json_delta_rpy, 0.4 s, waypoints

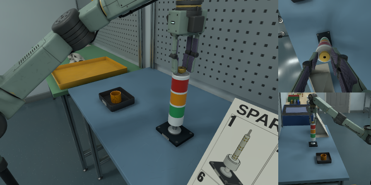R 797 -75 266, 0 0 -100, 100 6 0, 35. Base. Camera 536 -465 429, 27 83 -49, 95 -32 -2

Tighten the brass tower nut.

{"arm": {"position": {"x": 0.6, "y": 0.3, "z": -0.6}, "rotation": {"roll": 0.1, "pitch": 0.0, "yaw": 37.8}}, "base": {"forward": -0.5, "left": 0.1, "turn_left": 0.0}}
